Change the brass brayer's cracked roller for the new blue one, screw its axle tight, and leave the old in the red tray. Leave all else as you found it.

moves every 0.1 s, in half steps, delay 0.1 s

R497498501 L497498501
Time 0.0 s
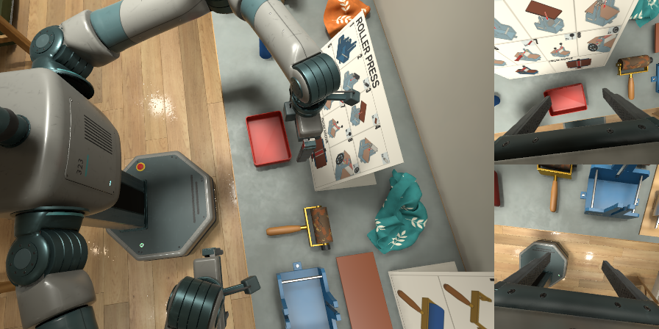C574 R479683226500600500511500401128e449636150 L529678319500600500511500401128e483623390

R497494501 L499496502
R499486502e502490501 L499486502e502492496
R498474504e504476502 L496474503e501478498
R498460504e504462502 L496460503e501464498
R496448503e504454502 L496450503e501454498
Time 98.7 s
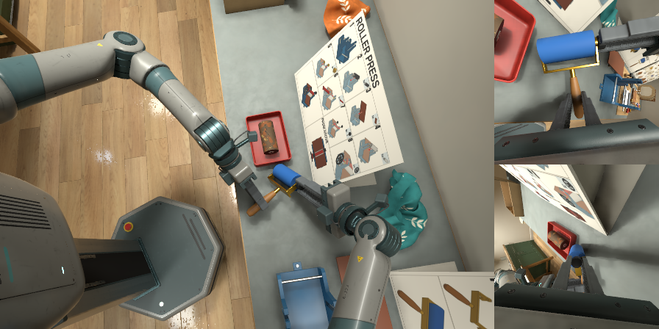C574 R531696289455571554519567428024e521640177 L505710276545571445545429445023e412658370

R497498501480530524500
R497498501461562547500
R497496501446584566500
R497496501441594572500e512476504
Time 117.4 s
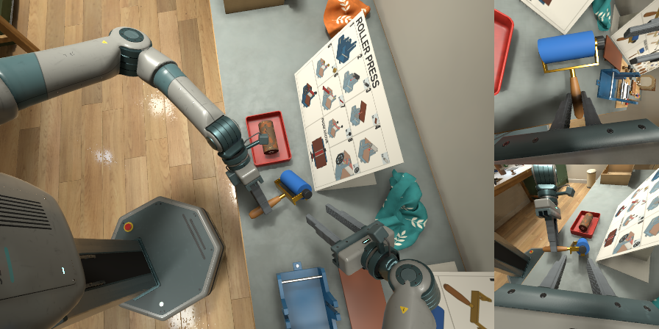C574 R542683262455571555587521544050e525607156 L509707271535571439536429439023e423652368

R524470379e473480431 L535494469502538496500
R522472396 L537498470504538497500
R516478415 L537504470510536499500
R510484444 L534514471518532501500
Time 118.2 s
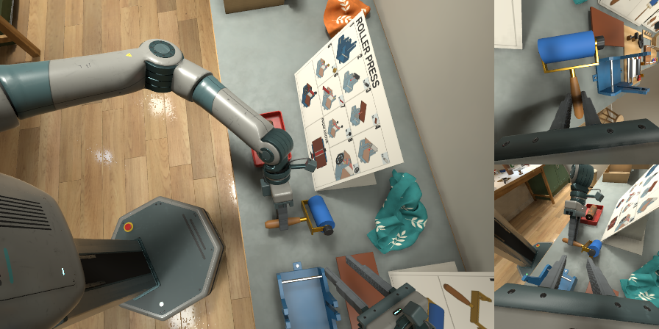C574 R548677236455570555587521545050e520603143 L521711261509582443512443419023e448642349

L499518490547502501500
L498520492547502501500
L498520492546502502500
L498520495545502501500
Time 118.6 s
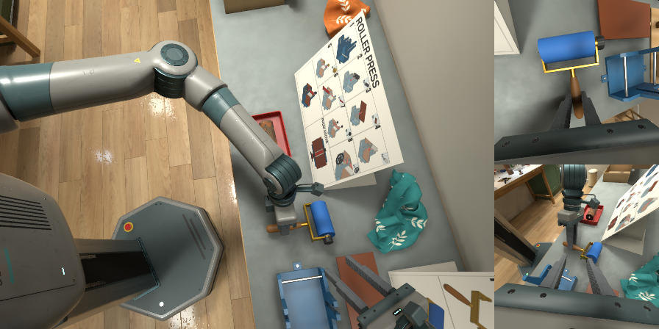C574 R548677237455571554587521545050e520603143 L521716259507595468512468406023e458634338

L497518496540502501500
L496516498534500500500
L496512498527500501500
L497508501520500501500
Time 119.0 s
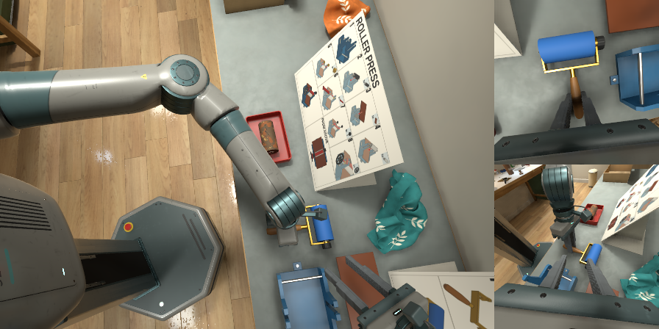C574 R548677236455571554587521545050e520603143 L521719259506599489512489401023e463630328

hold
L497500501
hold
hold
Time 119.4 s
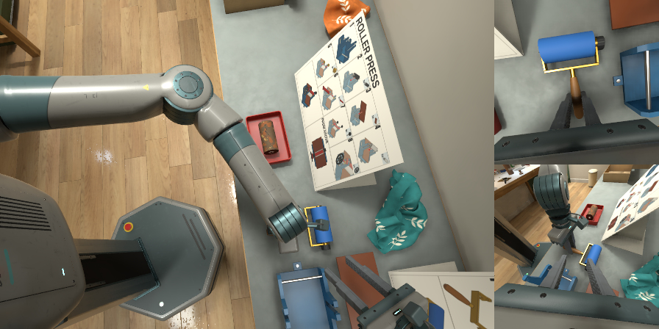C574 R548677236455571554587521545050e520603143 L521720258505600498512497401023e465629323

hold
R497498501 L497496501
hold
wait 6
L497494501501500498537
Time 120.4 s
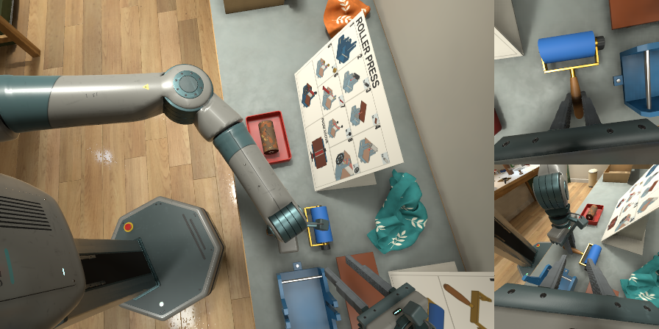C574 R548677237455571554587521545050e520603143 L521720258505600498512497401023e465629323

L497498501500500500500
hold
hold
L497498501500500500509
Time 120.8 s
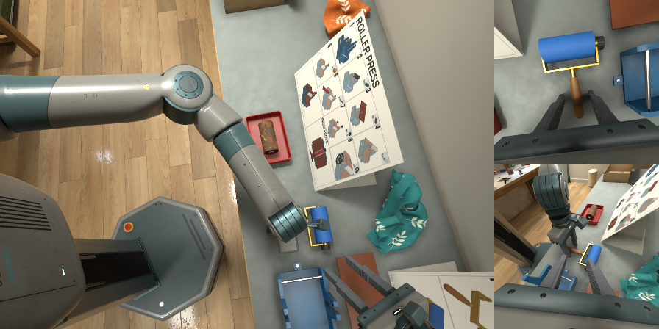C574 R548677237455571554587521545050e520603143 L521720259505600498512497401060e465629323

L497482501
L497458501501500498513
L497424501
L497398501498500499512
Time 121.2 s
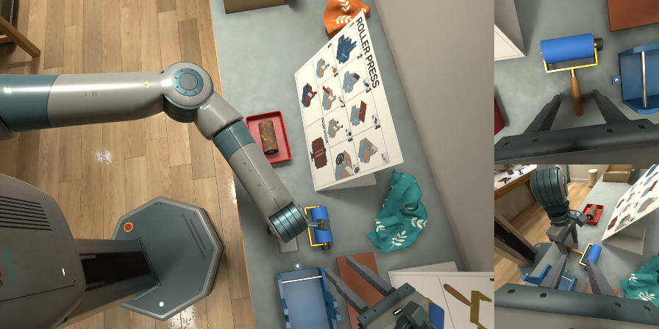C574 R548677237455571554587521545050e520603143 L521715258505600498512498401082e465627324

L497382501e513434518
L497382501499500502506e513430514
L497394501
L496414500
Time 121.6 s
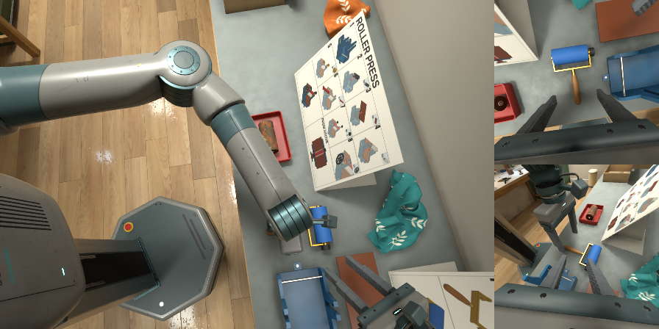C574 R548677237455571554587521545050e520603143 L521695259505600498512497401100e467615328

L496440500
hold
L497486501
hold
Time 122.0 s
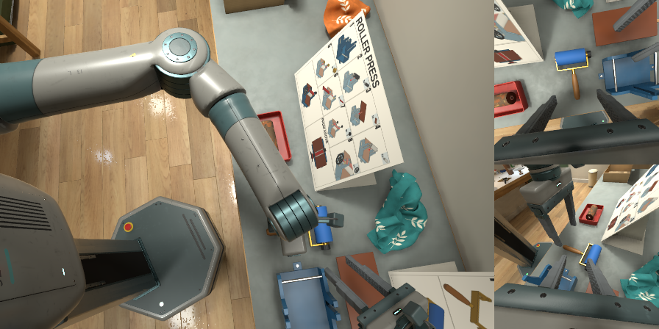C574 R548677237455571554587521545050e520603143 L521688258505600498512497401100e468611329

hold
hold
hold
hold
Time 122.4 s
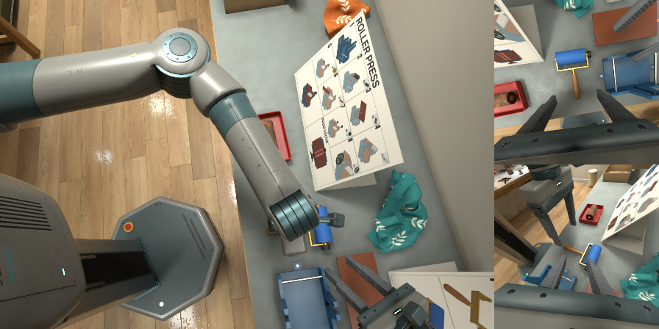C574 R548677237455571554587521545050e520603143 L521688258505600498512497401100e468611329

hold
hold
hold
hold
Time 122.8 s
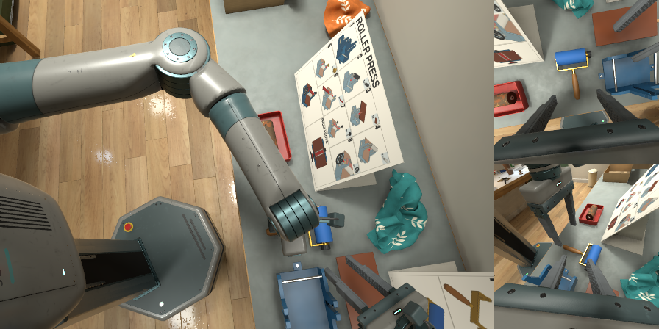C574 R548677237455571554587521545050e520603143 L521688258505600498512497401100e468611329

done
